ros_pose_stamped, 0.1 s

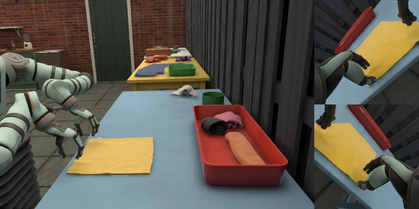R 430 -92 51, 3 -1 -100, 100 -2 3, 33, tips 13 16 104, 18 62 105, 3 63 105. L 432 78 52, 3 0 -100, -100 2 -3, 33, tips 13 -16 105, 17 -62 106, 4 -62 106. Base. Camera 740 -810 425, -4 96 -29, 100 3 -4
right_pose: {position: {x: 0.4299, y: -0.0915, z: 0.0510}, orientation: {x: 0.714, y: 0.700, z: 0.010, w: 0.014}}
right_gripper: {position: 0.0334}
right_thumb: {thumb_x: 0.0129, thumb_y: 0.0164, thumb_z: 0.1044}
right_index: {index_x: 0.0176, index_y: 0.0623, index_z: 0.1054}
right_middle: {middle_x: 0.0033, middle_y: 0.0625, middle_z: 0.1054}
left_pose: {position: {x: 0.4323, y: 0.0782, z: 0.0523}, orientation: {x: -0.701, y: 0.713, z: -0.012, w: 0.012}}
left_gripper: {position: 0.0333}
left_thumb: {thumb_x: 0.0125, thumb_y: -0.0164, thumb_z: 0.1046}
left_index: {index_x: 0.0174, index_y: -0.0625, index_z: 0.1056}
left_middle: {middle_x: 0.0038, middle_y: -0.0621, middle_z: 0.1056}
base: {forward: 0.0000, left: 0.0000, turn_left: 0.000}

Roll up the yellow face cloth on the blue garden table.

right_pose: {position: {x: 0.4296, y: -0.0917, z: 0.0493}, orientation: {x: 0.713, y: 0.701, z: 0.009, w: 0.014}}
right_gripper: {position: 0.0332}
right_thumb: {thumb_x: 0.0128, thumb_y: 0.0170, thumb_z: 0.1043}
right_index: {index_x: 0.0181, index_y: 0.0621, index_z: 0.1054}
right_middle: {middle_x: 0.0033, middle_y: 0.0627, middle_z: 0.1054}
left_pose: {position: {x: 0.4321, y: 0.0783, z: 0.0508}, orientation: {x: -0.701, y: 0.713, z: -0.012, w: 0.012}}
left_gripper: {position: 0.0338}
left_thumb: {thumb_x: 0.0127, thumb_y: -0.0164, thumb_z: 0.1047}
left_index: {index_x: 0.0173, index_y: -0.0627, index_z: 0.1057}
left_middle: {middle_x: 0.0038, middle_y: -0.0617, middle_z: 0.1055}
